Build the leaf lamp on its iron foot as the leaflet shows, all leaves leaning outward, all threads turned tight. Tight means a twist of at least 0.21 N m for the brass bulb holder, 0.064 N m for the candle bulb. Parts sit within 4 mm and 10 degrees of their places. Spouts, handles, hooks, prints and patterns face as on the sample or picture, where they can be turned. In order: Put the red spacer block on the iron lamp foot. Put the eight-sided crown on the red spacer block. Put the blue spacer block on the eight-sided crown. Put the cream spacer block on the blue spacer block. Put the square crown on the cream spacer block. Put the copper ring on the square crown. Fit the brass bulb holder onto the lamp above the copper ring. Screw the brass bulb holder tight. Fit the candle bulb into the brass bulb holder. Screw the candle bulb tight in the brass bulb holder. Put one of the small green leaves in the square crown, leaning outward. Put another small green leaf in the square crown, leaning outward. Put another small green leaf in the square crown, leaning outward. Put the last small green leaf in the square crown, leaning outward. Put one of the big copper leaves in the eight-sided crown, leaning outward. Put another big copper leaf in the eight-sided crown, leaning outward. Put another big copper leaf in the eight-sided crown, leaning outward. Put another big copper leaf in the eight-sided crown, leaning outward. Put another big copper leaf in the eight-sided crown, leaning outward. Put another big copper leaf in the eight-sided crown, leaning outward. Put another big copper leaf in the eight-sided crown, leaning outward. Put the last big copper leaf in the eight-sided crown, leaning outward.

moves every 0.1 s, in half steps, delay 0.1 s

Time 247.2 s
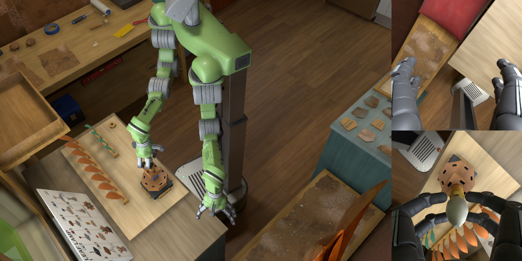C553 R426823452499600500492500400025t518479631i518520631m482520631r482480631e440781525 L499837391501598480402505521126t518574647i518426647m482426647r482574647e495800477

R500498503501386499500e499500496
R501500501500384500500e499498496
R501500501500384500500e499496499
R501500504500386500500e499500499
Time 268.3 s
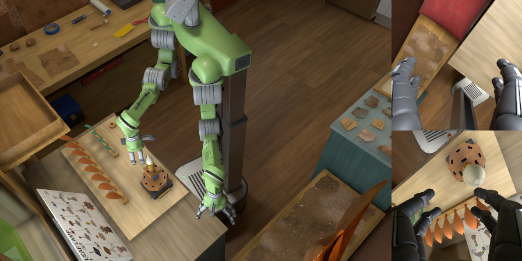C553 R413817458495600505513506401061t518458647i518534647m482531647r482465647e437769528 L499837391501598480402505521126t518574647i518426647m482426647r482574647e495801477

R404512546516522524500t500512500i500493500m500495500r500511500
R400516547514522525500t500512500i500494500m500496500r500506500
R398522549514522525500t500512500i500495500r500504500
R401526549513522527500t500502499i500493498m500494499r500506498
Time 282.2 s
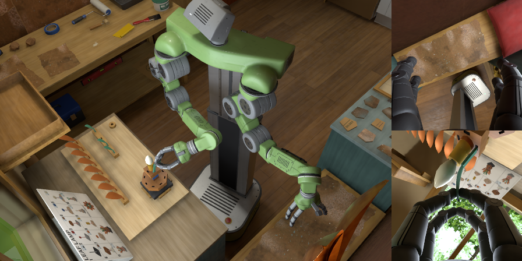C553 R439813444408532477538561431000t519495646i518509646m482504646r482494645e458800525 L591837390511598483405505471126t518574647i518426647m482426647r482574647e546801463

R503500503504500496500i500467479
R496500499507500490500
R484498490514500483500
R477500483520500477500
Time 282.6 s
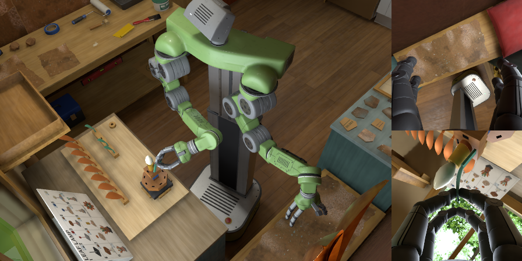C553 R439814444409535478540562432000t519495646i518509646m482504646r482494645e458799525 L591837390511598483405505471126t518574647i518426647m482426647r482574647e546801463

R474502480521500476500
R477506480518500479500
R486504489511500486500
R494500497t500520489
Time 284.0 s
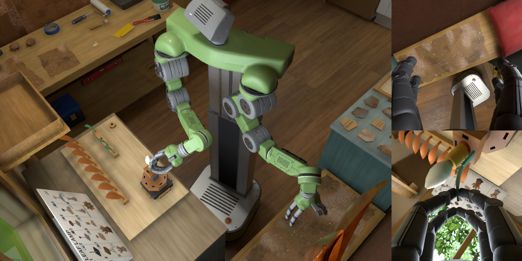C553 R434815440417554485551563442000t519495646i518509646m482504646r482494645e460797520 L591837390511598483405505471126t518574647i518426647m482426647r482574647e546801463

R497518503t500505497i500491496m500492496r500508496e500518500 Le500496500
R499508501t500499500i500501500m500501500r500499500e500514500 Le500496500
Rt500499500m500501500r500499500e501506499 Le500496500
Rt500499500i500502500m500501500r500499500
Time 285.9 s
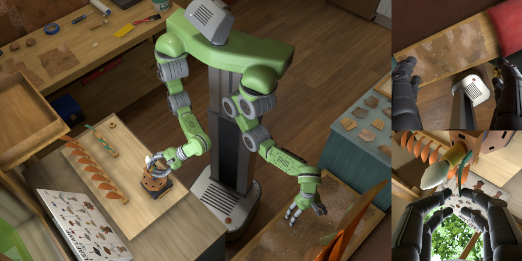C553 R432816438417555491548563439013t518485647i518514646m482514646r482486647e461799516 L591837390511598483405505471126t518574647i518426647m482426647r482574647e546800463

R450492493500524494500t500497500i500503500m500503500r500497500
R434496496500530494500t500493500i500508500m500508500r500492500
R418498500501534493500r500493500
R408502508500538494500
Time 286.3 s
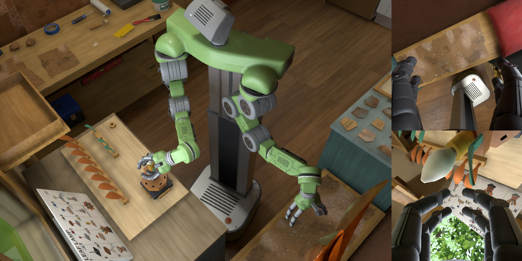C553 R421815437419559507538561431022t518481647i518518646m482518646r482481647e462797508 L591837390511598483405505471126t518574647i518426647m482426647r482574647e546800463

R402504513500538494500
R401508520500538494500
R400510527500538494500
R400514536499538496500
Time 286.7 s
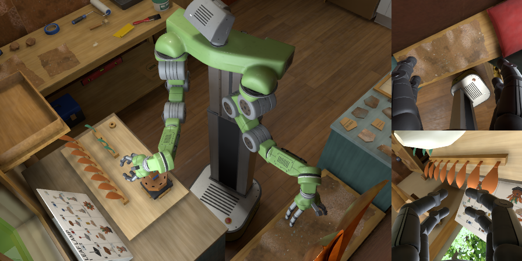C553 R402817440427562529521561423028t518478647i518522647m482522646r482478647e457794498 L591837390511598483405505471126t518574647i518426647m482426647r482574647e546800463

R400514542499538496500
R400516547500538497500
R403518553500538497500
R406524558500538497500
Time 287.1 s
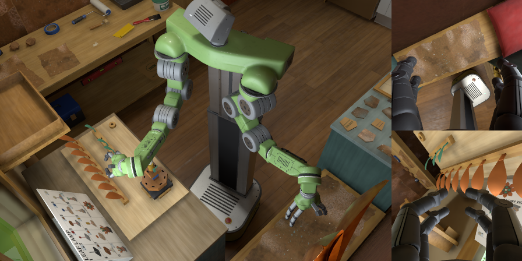C553 R381820449440564548500560420028t518478647i518522647m482522646r482478647e448792491 L591837390511598483405505471126t518574647i518426647m482426647r482574647e546800463

R407524566500538497500
R413526571500538497500
R416528577500538497500
R421532582501538499500
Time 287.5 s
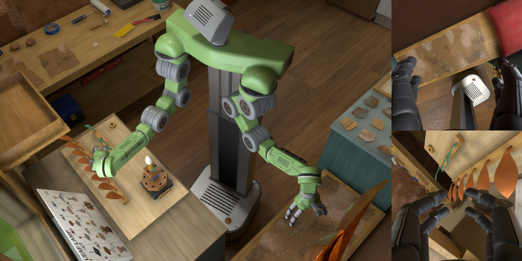C553 R363825462457565563480561423028t518478647i518522647m482522646r482478647e435790487 L591837390511598483405505471126t518574647i518426647m482426647r482574647e546800463

R427534585501538499500
R435536588501536499500
R442538592503536497500
R452546594503536497500
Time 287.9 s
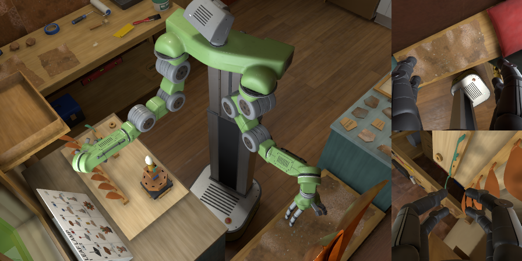C553 R349832480477565573462563432028t518478647i518522647m482522646r482478647e422788486 L591837390511598483405505471126t518574647i518426647m482426647r482574647e546800463

R462550595501534499500
R479556592501532499500
R495558582501528499500
R509552562501520499500
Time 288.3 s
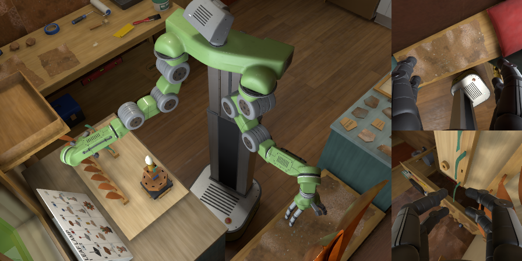C553 R343843499498563577448565445028t518478647i518522647m482522646r482478647e409787490 L591837390511598483405505471126t518574647i518426647m482426647r482574647e546800463

R516540541503512500500
R514522520
R507508507
R503500500
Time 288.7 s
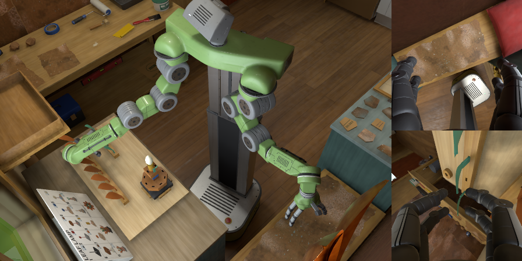C553 R345850506504562578444566450028t518478647i518522647m482522646r482478647e407790494 L591837390511598483405505471126t518574647i518426647m482426647r482574647e546800463

hold
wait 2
R503498500
hold
hold
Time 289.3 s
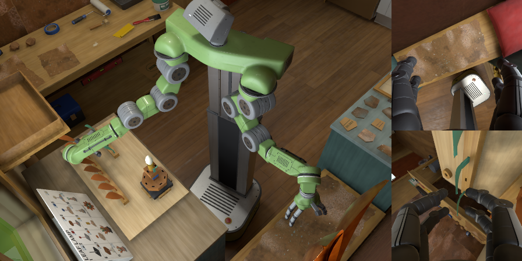C553 R345850506504562578444566450028t518478647i518522647m482522646r482478647e407790494 L591837390511598483405505471126t518574647i518426647m482426647r482574647e546800463

hold
R507506504499500499500t500505500i500495500m500496500r500505500
R513514510e511516508
Rt500505500i500495500m500496500r500505500e511516508
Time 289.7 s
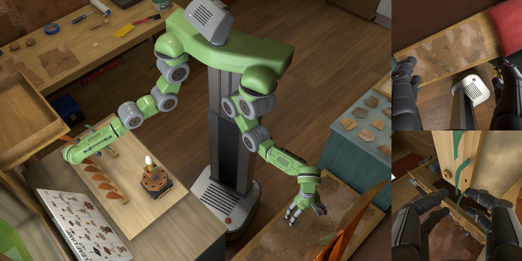C553 R346851506504563578444566450024t518481647i518520647m482521646r482480647e408791494 L591837390511598483405505471126t518574647i518426647m482426647r482574647e546800463

Rt500505500i500495500m500496500r500505500
R501498501t500505500i500495500m500496500r500505500
Rt500505500i500495500m500496500r500505500
Rt500505500i500495500m500496500r500505500
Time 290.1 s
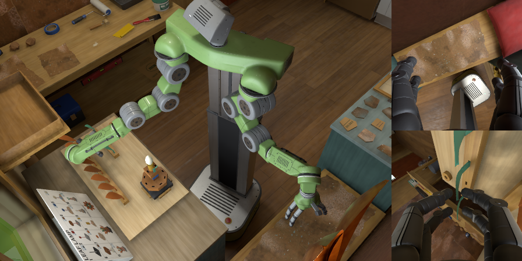C553 R347852507504563578444566450011t518487647i518514647m482516646r482486647e409793495 L591837390511598483405505471126t518574647i518426647m482426647r482574647e546801463

Rt500505500i500495500m500496500r500505500
Rt500505500i500495500m500496500r500505500
Rt500505500i500495500m500496500r500505500
Rt500500499i500499500m500496501r500505500
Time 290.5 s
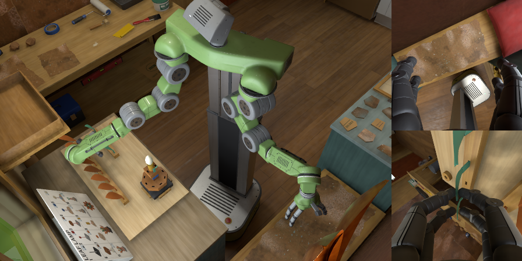C553 R346852507504563578444566450002t518492647i518510647m482511646r482492647e409793495 L591837390511598483405505471126t518574647i518426647m482426647r482574647e546801463

Rt500499499i500500499m500496500
Rm500495500
Rt500505498i500492497m500494497r500506497
Rt500514494i500480491m500483491r500518490
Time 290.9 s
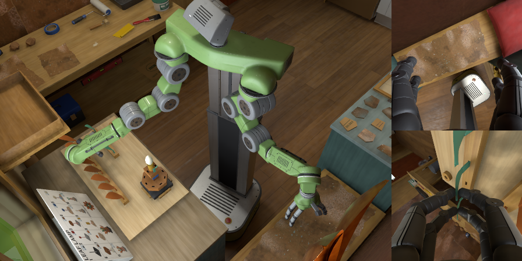C553 R346853507504563578444566450003t518491647i518510647m482508647r482494647e409793495 L591837390511598483405505471126t518574647i518426647m482426647r482574647e546801463

Rt500521489i500470483m500473483r500528482
Rt500522488i500468481m500471481r500531480
R501496501i500469481
R501484501r500529481e504504501 Le500498500
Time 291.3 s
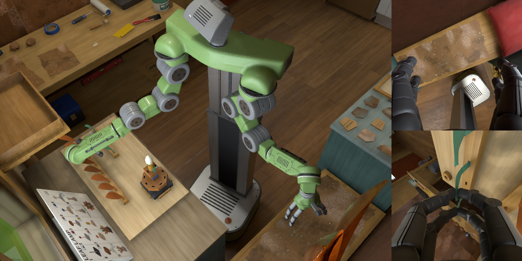C553 R347853507504563578444566450000t518493646i518507646m482506645r482497646e409793495 L591837390511598483405505471126t518574647i518426647m482426647r482574647e546801463

R500470500e506506503 Le500496500
R500466500
R501470501
R510472501500498500500
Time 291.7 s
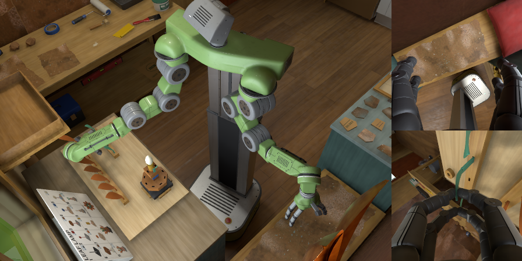C553 R346847507504563578444566449000t518493646i518507646m482506645r482497646e410793495 L591837390511598483405505471126t518574647i518426647m482426647r482574647e546800463

R521468501497494500500
R534456494496490499500
R545440483494484497500
R551430457492476497500
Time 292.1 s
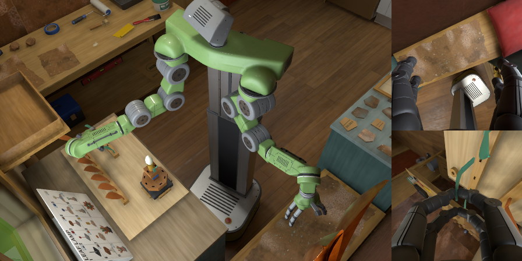C553 R351840506500565576448565445000t518493646i518507646m482506645r482497646e415792497 L591837390511598483405506471126t518574647i518426647m482426647r482574647e546800463

R549430433490468496500
R542438412489464494500
R532450402490464493500
R525460395491464494500
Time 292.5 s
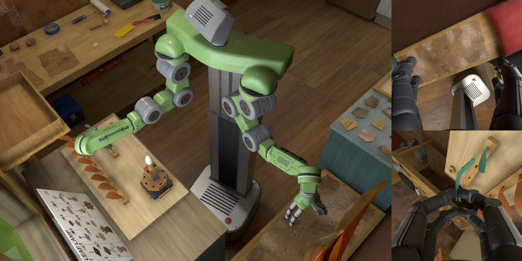C553 R359827491484570569464561430000t518494646i518507646m482506645r482497646e427788498 L591837390511598483405505471126t518574647i518426647m482426647r482574647e546800463

R523468391493462496500
R523472391492462497500
R525476392492462497500
R525480392492462497500e514484463
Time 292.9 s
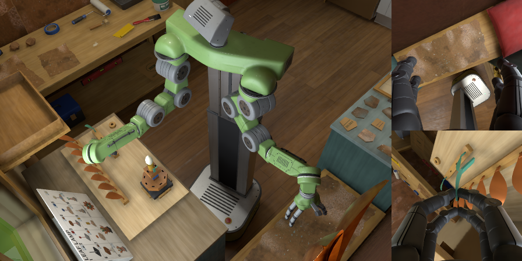C553 R364821468469574559485558420000t518494646i518507646m482506645r482497646e432785491 L591837390511598483405506471126t518574647i518426647m482426647r482574647e546800463

R526484391492462497500e514482460
R528488390493462499500e513490459
R529492391493462499500
R529492391493462499500
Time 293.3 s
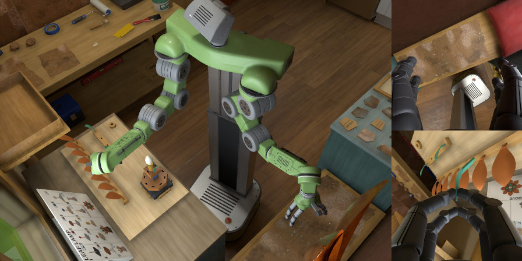C553 R369818445456577546509554417000t518494646i518507646m482506645r482497646e435782483 L591837390511598483405505471126t518574647i518426647m482426647r482574647e546800463

R532492391494462500500
R535494394494462500500
R539496395494462500500
R540498397494460500500
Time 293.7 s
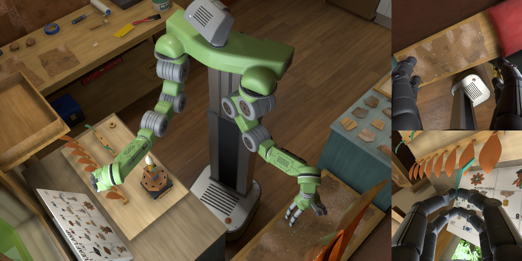C553 R375817422446579530531552420000t518494646i518507646m482506645r482497646e438782474 L591837390511598483405505471126t518574647i518426647m482426647r482574647e546800463

R543500397494460503500
R545500398494460503500
R545502401494460503500
R542504412494460503500
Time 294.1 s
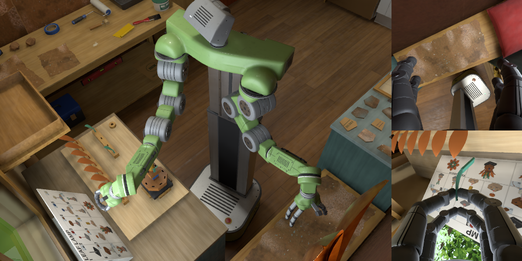C553 R384817400440579512551550430000t518494646i518507646m482506645r482497646e442782466 L591837390511598483405505471126t518574647i518426647m482426647r482574647e546800463

R536508426494464506500
R527508450494470506500
R515506473496478504500
R506502491499488501500
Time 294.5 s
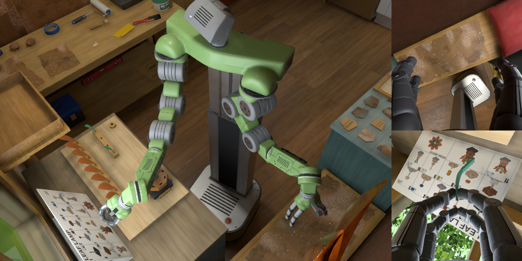C553 R391818385436577496564550442000t518494646i518507646m482506645r482497646e446783462 L591837390511598483405505471126t518574647i518426647m482426647r482574647e546800463

hold
R497498503497498500500
hold
R499498504500500500500
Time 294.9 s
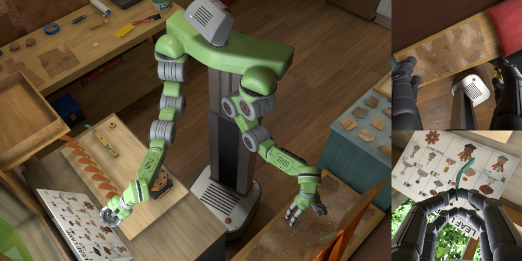C553 R391818384436576492566550444000t518494646i518507646m482506645r482497646e447784463 L591837390511598483405505471126t518574647i518426647m482426647r482574647e546800463

hold
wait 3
R499500504
R497500506
hold
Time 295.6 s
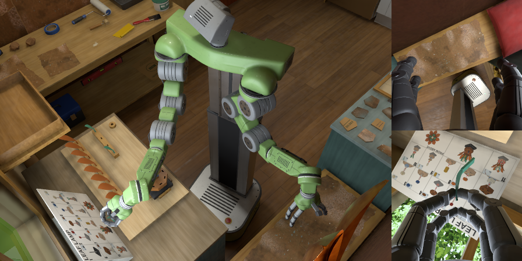C553 R391818384436576493566550445000t518494646i518507646m482506645r482497646e447784463 L591837390511598483405505471126t518574647i518426647m482426647r482574647e546800463

hold
hold
R500496503e499498499 L500494503e500496500
R500484503e499488499 L500484503e500486500
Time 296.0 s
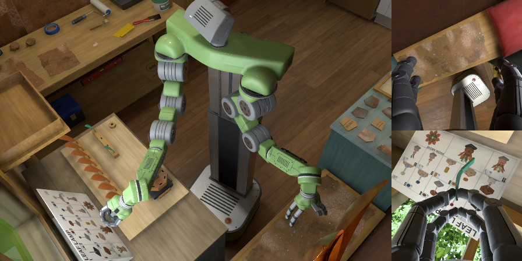C553 R391818384436576493566550445000t518494646i518507646m482506645r482497646e447784463 L591837390511598483405505471126t518574647i518426647m482426647r482574647e546800463

R499474504e499478499 L500474503e500478500
R499474504e500474500 L499474504e500476500
Re499486499
R500496503
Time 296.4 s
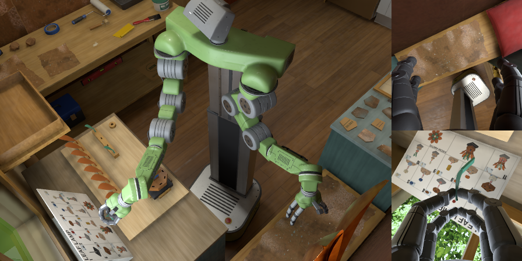C553 R391814384436576493566550445000t518494646i518507646m482506645r482497646e447781463 L591833390511598483405505471126t518574647i518426647m482426647r482574647e546796463

hold
hold
hold
L500498503
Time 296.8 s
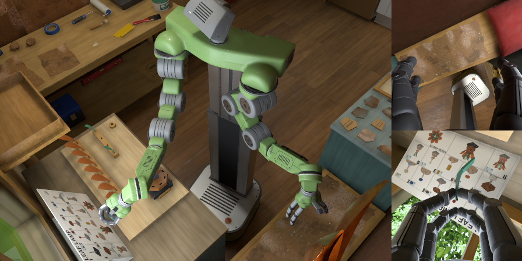C553 R391814384436576493566550445000t518494646i518507646m482506645r482497646e447780463 L591833390511598483405505471126t518574647i518426647m482426647r482574647e546796463

B498497502
B494491505
B490484508
B487478511
B483472514
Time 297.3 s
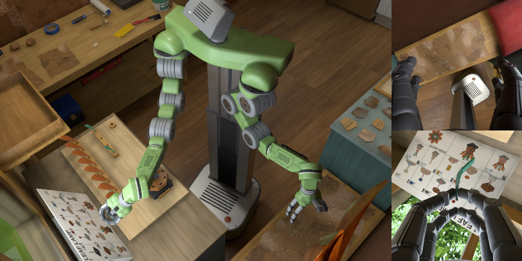C553 R391815385436576492567551446000t518494646i518507646m482506645r482497646e446780466 L592834394511598483405505470126t518574647i518426647m482426647r482574647e545796467

B479467517
B476461520
B474456522
B471452525
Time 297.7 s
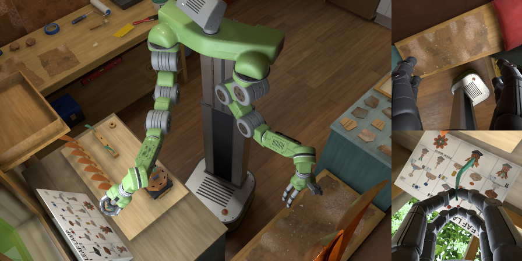C553 R390814395436576489569550448000t518494646i518507646m482506645r482497646e441781477 L590833412512598483406505465126t518574647i518426647m482426647r482574647e540796483

B468448527
B466444529
B464440530
B463438531
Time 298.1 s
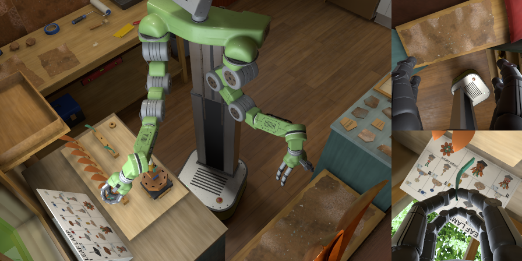C553 R389814407437576485573551454000t518494646i518507646m482506645r482497646e433780494 L586833440513598485409505458126t518574647i518426647m482426647r482574647e531796507

B462436532
B461435533
B461434534
B461434534
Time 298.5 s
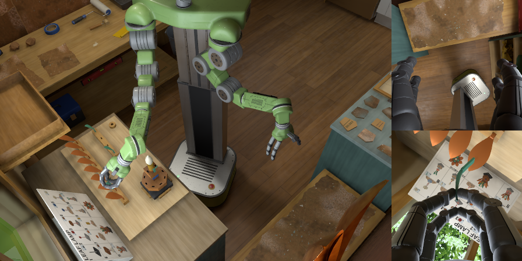C553 R385814424439576479577550461000t518494646i518507646m482506645r482497646e421780513 L579833475514598486413505450126t518574647i518426647m482426647r482574647e518796535

B461434533
B461435533
B462437532
B464439531
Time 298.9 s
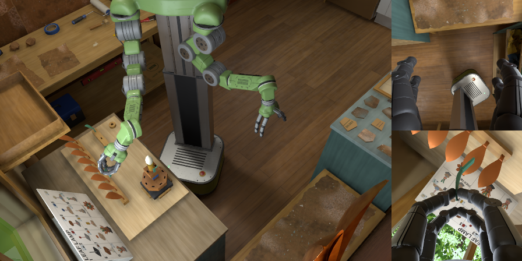C553 R380814440441576473580551468000t518494646i518507646m482506645r482497646e408780533 L568833509516598487419505442126t518574647i518426647m482426647r482574647e502796564

B466443529
B468446528
B470450526
B472454523
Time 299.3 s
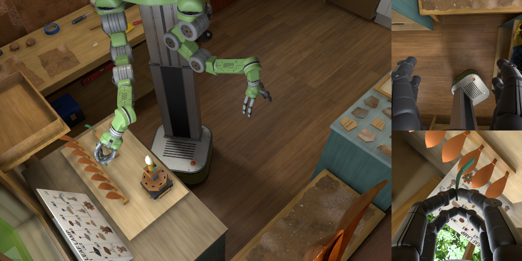C553 R373814454444576468583550475000t518494646i518507646m482506645r482497646e394780548 L555833539517598488424505435126t518574647i518426647m482426647r482574647e485796587

B475460520
B478465518
B482471515
B485477512
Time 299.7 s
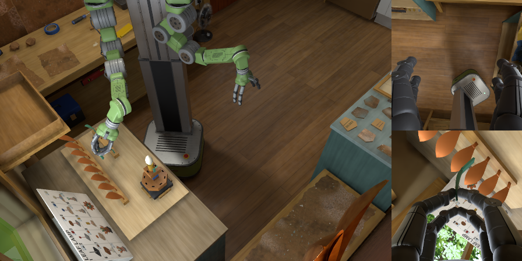C553 R368814464446576465584550480000t518494646i518507646m482506645r482497646e383780559 L544833559518598489428505431126t518574647i518426647m482426647r482574647e471796604

B489483509
B493489506
B497494503
hold
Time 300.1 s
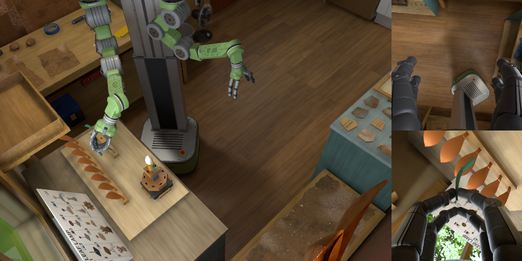C553 R366814468447576463585550483000t518494646i518507646m482506645r482497646e378780564 L539833569518598490430505429126t518574647i518426647m482426647r482574647e465796611

hold
hold
hold
hold
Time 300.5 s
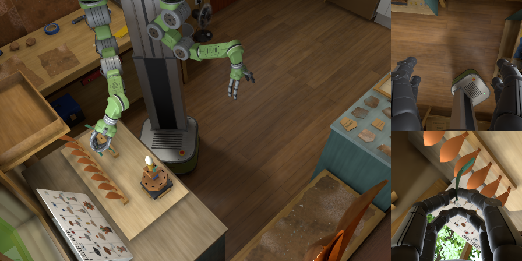C553 R366815468447576463585550483000t518494646i518507646m482506645r482497646e378780564 L540833568518598490430505429126t518574647i518426647m482426647r482574647e465796611

hold
hold
hold
hold
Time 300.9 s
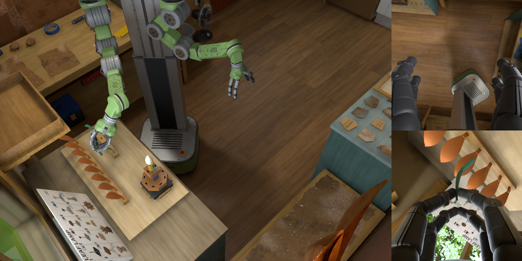C553 R366814468447576463585550483000t518494646i518507646m482506645r482497646e377780564 L539833569518598490430505429126t518574647i518426647m482426647r482574647e464796611

hold
R511488503500490500500
R525480503500480500500
R554476503501472499500
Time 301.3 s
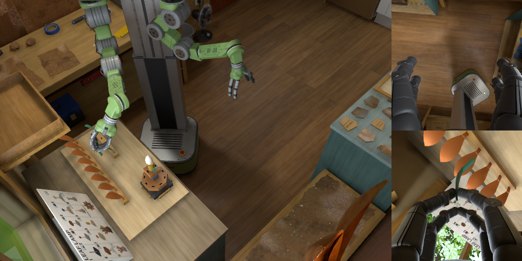C553 R367814468448576462585551485000t518494646i518507646m482506645r482497646e378780565 L539833569518598490430505429126t518574647i518426647m482426647r482574647e465796611

R576476500501466499500
R595478498500464500500
R600482498499464501500
R605486497496464501500
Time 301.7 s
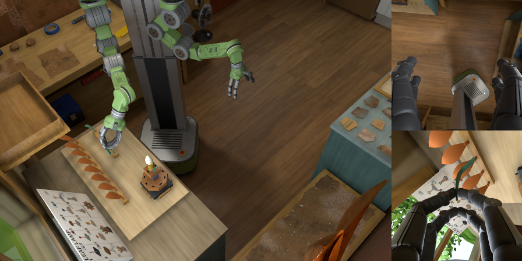C553 R382809467458577452586550504000t518494646i518507646m482506645r482497646e381780567 L539833569518598490430505429126t518574647i518426647m482426647r482574647e465796611

R605490497496464501500
R605492497497464503500
R603492495496464504500
R603496495493464504500
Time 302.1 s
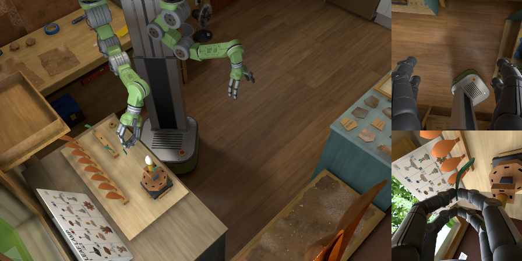C553 R404807466470575441581552525000t518494646i518507646m482506645r482497646e388780569 L539833569518598490430505429126t518574647i518426647m482426647r482574647e464796611

R602500494493464504500t500522487i500470482
R598504492493464504500
R592504490492464506500
R578510490489464506500
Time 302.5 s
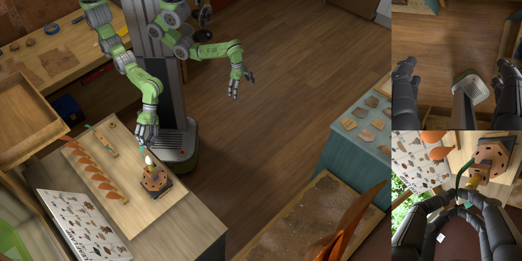C553 R426807464483571432571557542000t518494646i518507646m482506645r482497646e395779569 L539833569518598490430505429126t518574647i518426647m482426647r482574647e464796611

R558516490489468506500
R531520491492474506500
R508518491493482504500
R496510496496490501500
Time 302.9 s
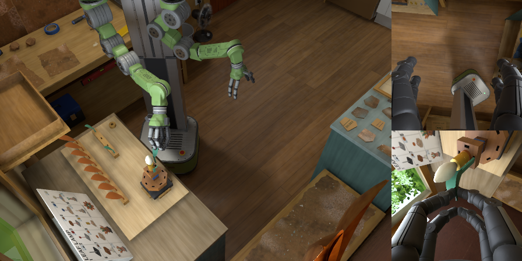C553 R440810461495566425557563552000t518494646i518507646m482506645r482497646e398781570 L539833569518598490430505429126t518574647i518426647m482426647r482574647e464796611

R494504500
hold
hold
R497502500499500499500
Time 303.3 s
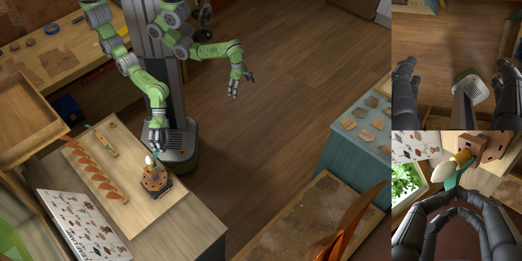C553 R439812460498565424555564554000t518494646i518507646m482506645r482497646e397783570 L539833569518598490430505429126t518574647i518426647m482426647r482574647e464796611

R496506499
R494508500
R496508501
R497510503
